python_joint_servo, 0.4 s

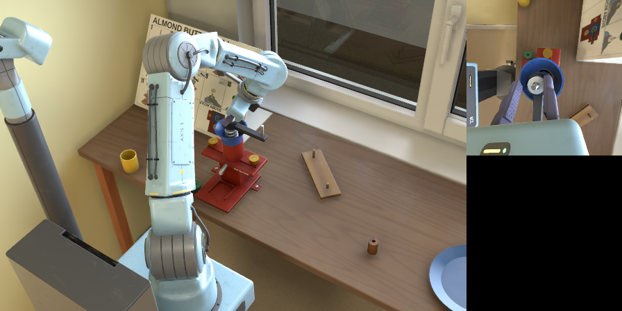R joints -38 38 -41 103 35 88 18, 528 191 248, -15 55 -82, 97 26 0, 37. Torso joints 498. Camera -475 -620 1295, 56 46 -68, 58 -81 -7
arm.servo_j([-0.661, 0.658, -0.715, 1.792, 0.611, 1.543, 0.308])
arm.gripper.move(0.037)
torso.move(0.498)

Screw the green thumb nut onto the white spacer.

arm.servo_j([-0.787, 0.551, -0.794, 1.815, 0.552, 1.496, 0.477])
